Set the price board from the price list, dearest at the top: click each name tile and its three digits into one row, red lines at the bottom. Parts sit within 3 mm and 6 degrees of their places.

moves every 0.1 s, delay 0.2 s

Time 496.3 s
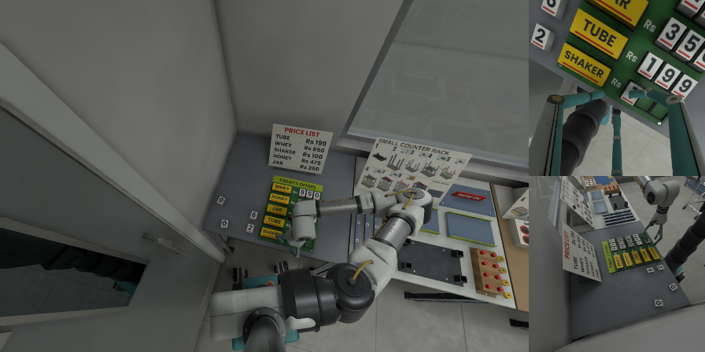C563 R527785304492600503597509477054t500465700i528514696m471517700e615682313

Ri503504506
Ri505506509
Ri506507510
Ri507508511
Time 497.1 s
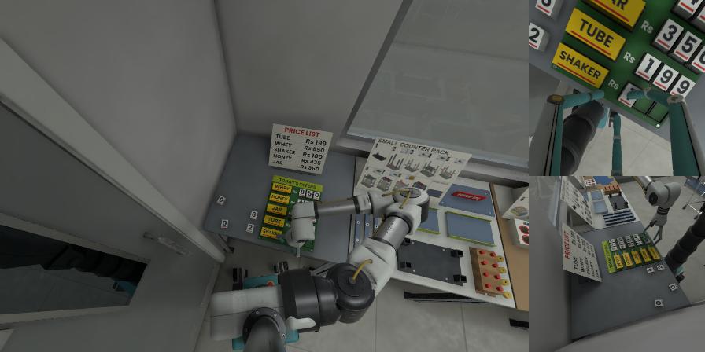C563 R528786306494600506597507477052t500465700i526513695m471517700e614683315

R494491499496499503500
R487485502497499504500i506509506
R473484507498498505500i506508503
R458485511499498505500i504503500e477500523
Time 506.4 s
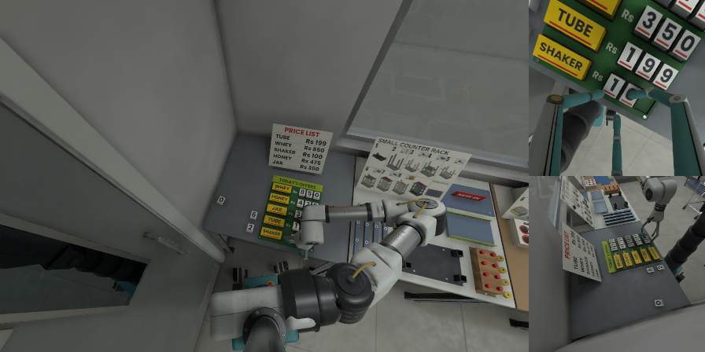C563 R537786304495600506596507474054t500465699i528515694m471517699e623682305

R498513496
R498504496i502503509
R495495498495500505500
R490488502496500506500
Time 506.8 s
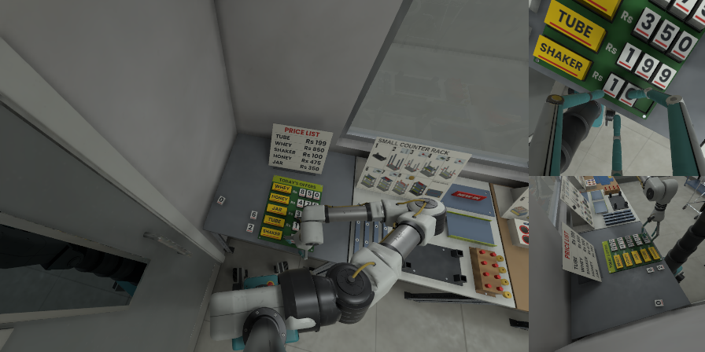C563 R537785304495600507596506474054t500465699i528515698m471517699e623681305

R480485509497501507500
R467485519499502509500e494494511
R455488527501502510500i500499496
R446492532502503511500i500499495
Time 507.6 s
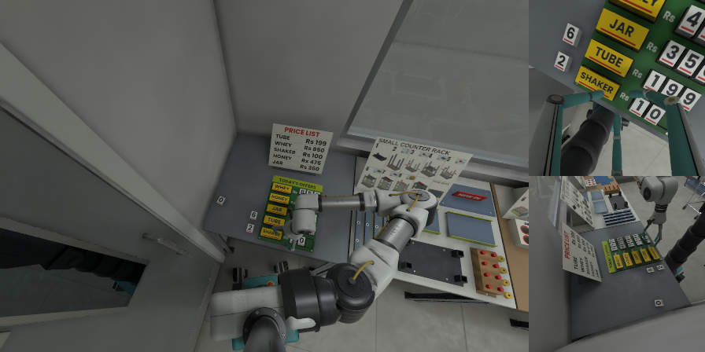C563 R516779314480598506593521471056t500465699i529517700m471517699e613683315

R437499537504504511500
R437499537504503511500
R438500537504503511500
R438499537505503511500
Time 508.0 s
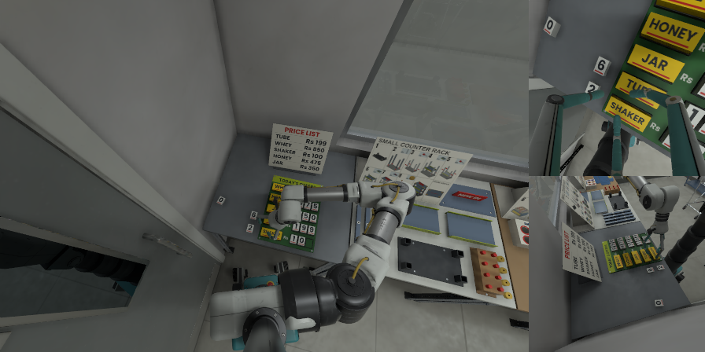C563 R496779327469595511589533468056t500465699i530517700m471517699e602687324

R438499537505504511500e465514517
R438499537505504511500
R438500537505503510500
R438500537505503510500
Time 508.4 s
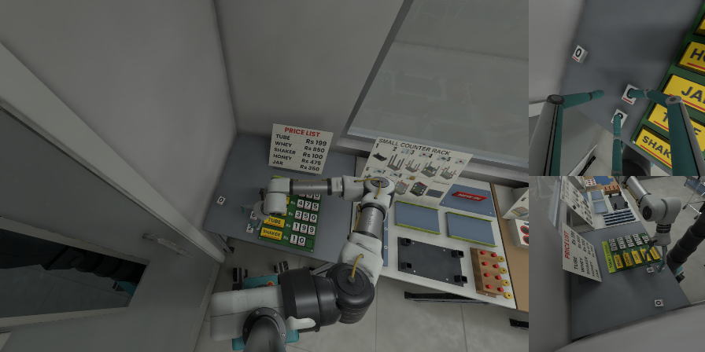C563 R476778339459590516583544467056t500465699i530517700m471517699e590692330

R439500536505503510500
R440500535505503510500
R445503532504503510500e464514506
R453507528504503509500
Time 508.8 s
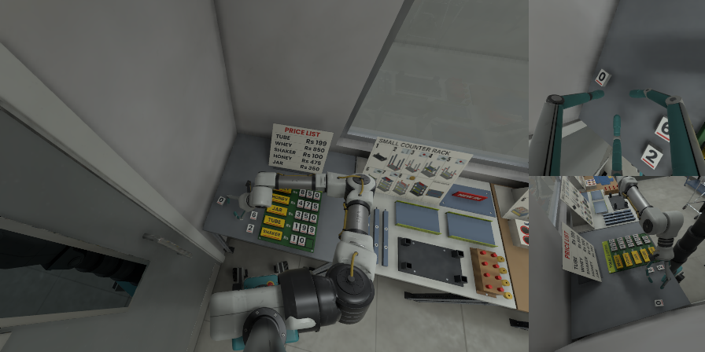C563 R456778351451584522577554466056t500465699i530517700m471517699e577697333

R464511521504503507500
R476513513503502505500
R487513506
R494510503501501502500
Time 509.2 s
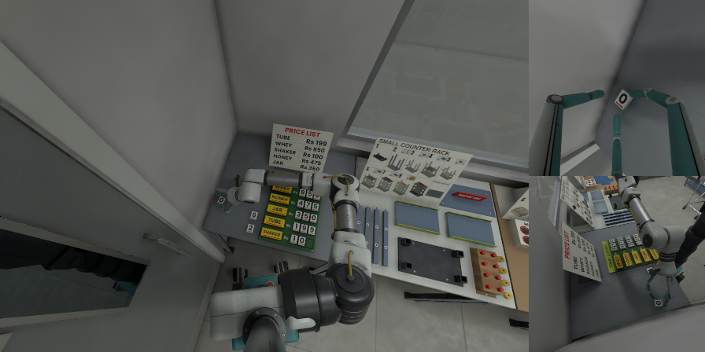C563 R442781360444579526571562466056t500465699i530517700m471517699e568702334

R497506501
hold
hold
hold
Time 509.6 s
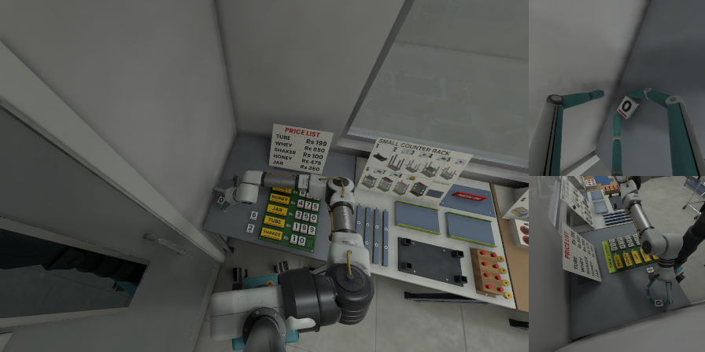C563 R440784362443577527569564466056t500465699i530517700m471517699e567704333

hold
R499500496501499500500
R499501494
R499504494
R499506496
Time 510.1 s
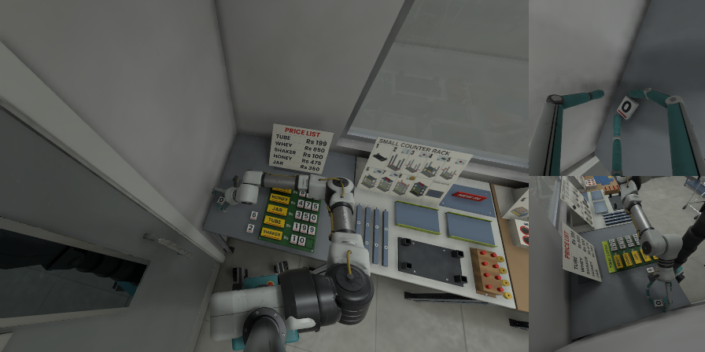C563 R440784362442577528569564467056t500465699i530517700m471517699e567704333

R499508498
R499508499
R499507499
R499505498t500502500i498498500m502499500
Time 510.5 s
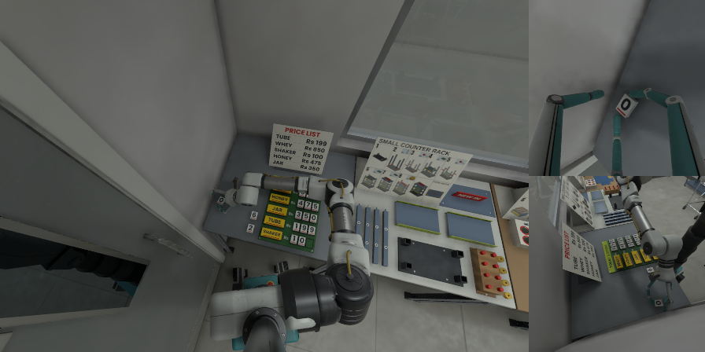C563 R440786361442577528569564467056t500465699i530517700m471517699e567706332

R500503498t500505500i496497500m503498500
R501501498i496497500
R501498498t500505500i496498500m503498500
R501495498t500505499i492496498m507496499
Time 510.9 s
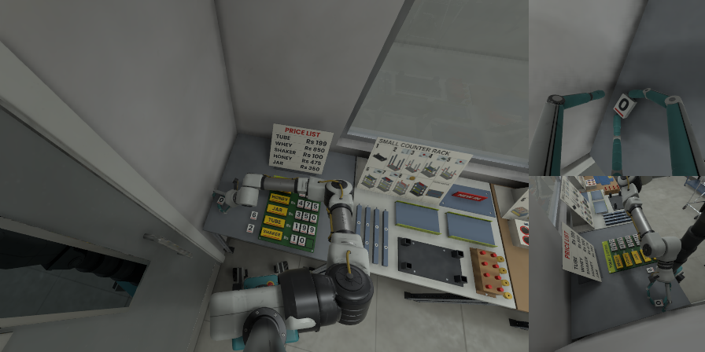C563 R440788361442577528569564467050t500469699i527515700m473516699e567707332

R500489499t500518495i476487492m524486493
R501482498t500529489i462479483m538478484
R508474494500499500500t500494502i501504501m501503501e515485504
R519469489500498500500i503509502m499508502e526481502
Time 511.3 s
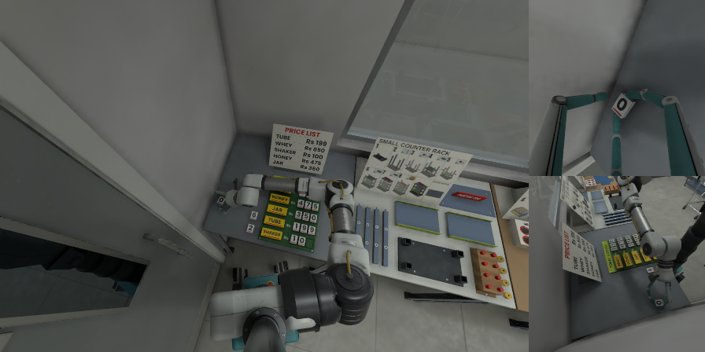C563 R440786360442577528569564467032t500483696i523508698m476509698e568706332

R537473481t500479507i504511503m498509502e543481496
R552481473500497500500t500495501i500507501m501506500e556483487
R562490468500497500500i499504500e565485479
R566495466500496500500i498500500m502501500e567484473
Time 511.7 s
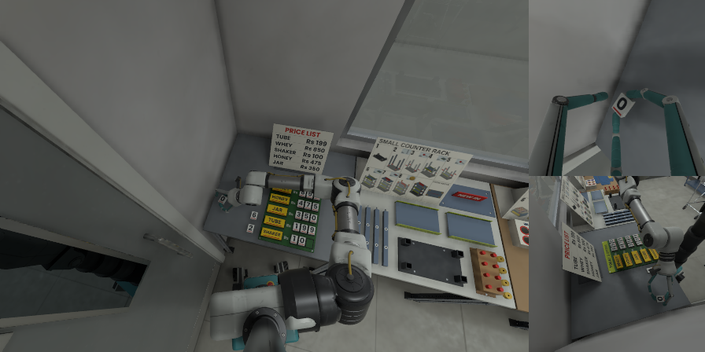C563 R448778357442577527570564468045t500471700i527514700m474513700e579700331

R568498464500496500500i498497499m501498500e567482468
R568499464500496500500i497497499m501497500e566479464
R568499464500496500500i497498499m502498499
R568499464499496500500m502498499
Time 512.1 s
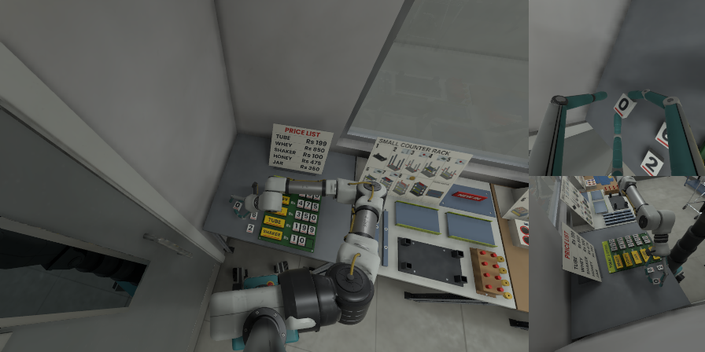C563 R468776347440576525571565471046t500472699i526515700m475515700e599695322

R568499464499496500500m503498499
R568499464499496500500i497499500
R567499463500496500500e553463446
R567499464500497500500
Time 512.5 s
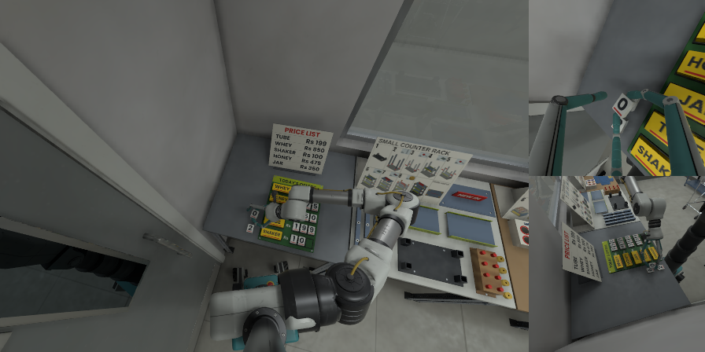C563 R490777336439576522572565474044t500472699i525514700m475513699e618687308

R567499464500497500500i497499499m503500500
R567499464499496500500
R564498465m504500500
R560498467500497500500i497499499
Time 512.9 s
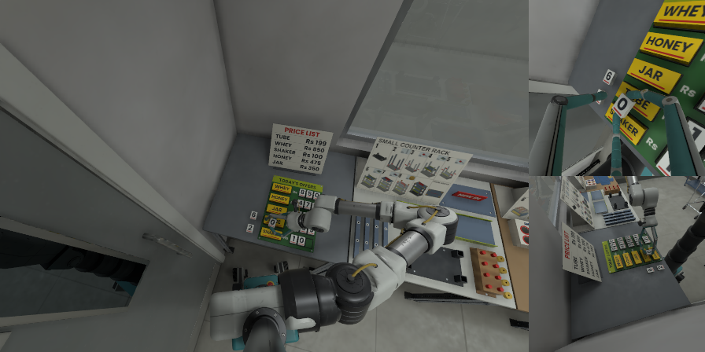C563 R511777325439576520573564477044t500472699i525514700m475513700e632676289

R557499470501497500500
R556500471501497500500m504500499
R553501473501497500500i496500500
R548503476m505500499
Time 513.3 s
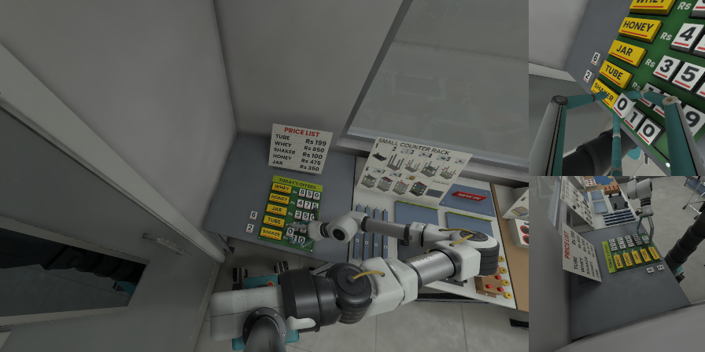C563 R531776315438577517574564479044t500472699i525513699m475514700e639666268

R537505480501498501500
R526508486i495500499
R515508491501498500500m504499499
R506507496
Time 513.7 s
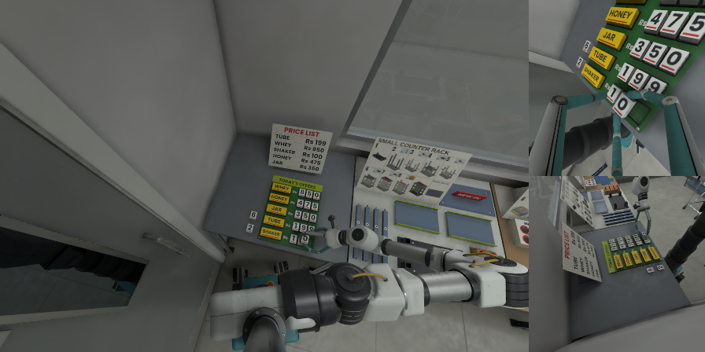C563 R546778308438577516574564481044t500472699i525514700m476515700e641661254

R502504498
R499502499500500500500
Ri495499499m505499499
hold
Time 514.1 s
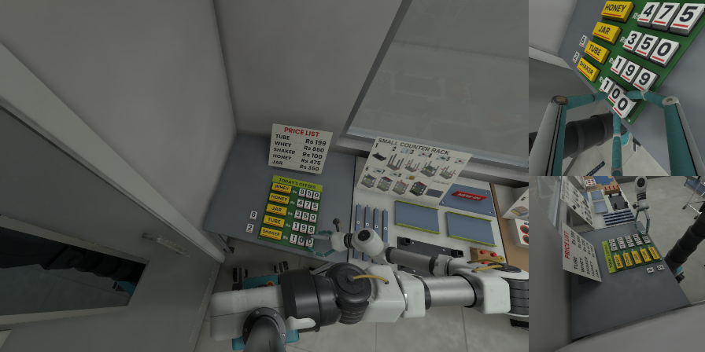C563 R549781306437576516574565482044t500472699i525514700m475514700e641661253

hold
Rm505498498
R499498500i494499498
R499499501500499500500
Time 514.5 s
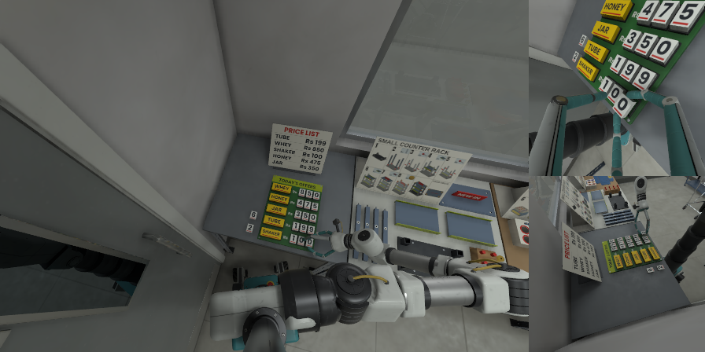C563 R549781306437576516574565482044t500472699i525514700m475514700e641661254

R500502502500498501500
R500505502m506499499e500504506
R499508501m506500499e500503508
R499508500t500494500i501503500m500503500e500502508
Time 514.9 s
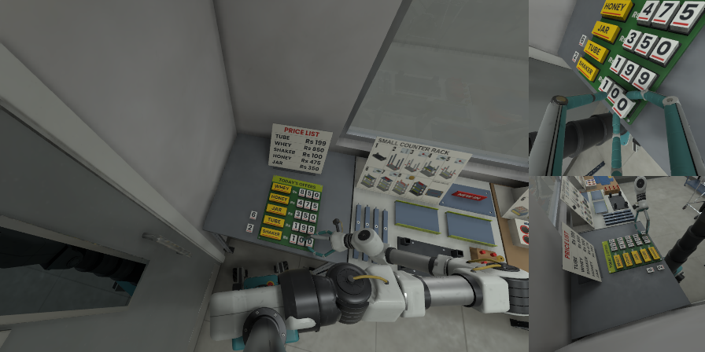C563 R549782306437576515574565483044t500472699i524514699m475513699e641662255

R498506500i502504500m499504500e500501505
R499503500501500500500i502504500m498504500e500501502
R499499500i502502500m498503500
R497494500500500498500i503501500m498501500
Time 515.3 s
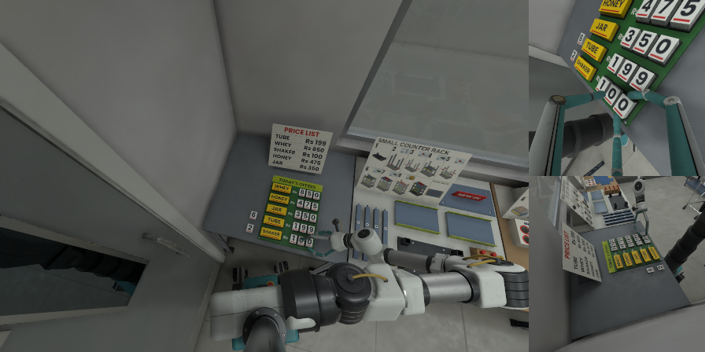C563 R549784307436575515574566483051t500466699i526517699m474516699e641663257

R496489500498500494500i504501500m497500500
R493484499497499491500m498499500
R494485498496499488500i502499500
R494489496496500485500
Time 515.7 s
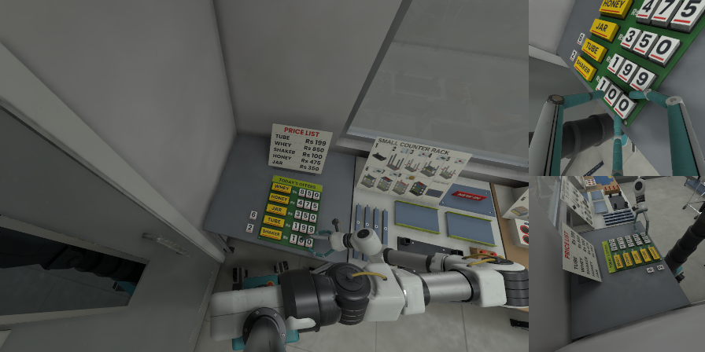C563 R548783307438577514575564483055t500466699i529518699m471518699e641661258

R495495495496500483500
R494499494496500481500
R494501494496501479500
R493502494496501477500
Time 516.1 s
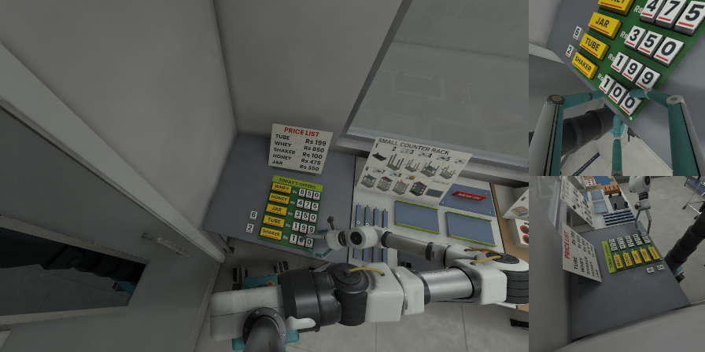C563 R547780305450586510584551482056t500466699i530517699m471517699e640661262

R492502494496501476500
R491502494496501476500
R491503493495501476500e482540549
R492503494496501480500
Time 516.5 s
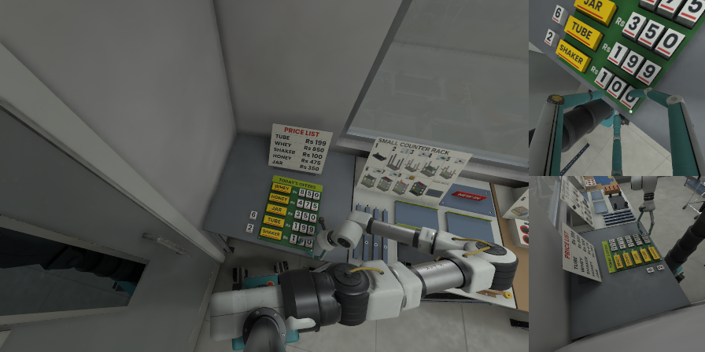C563 R546781302471595505593530480056t500466699i530517699m471517699e638669273

R495502496498501486500
hold
hold
R499499498
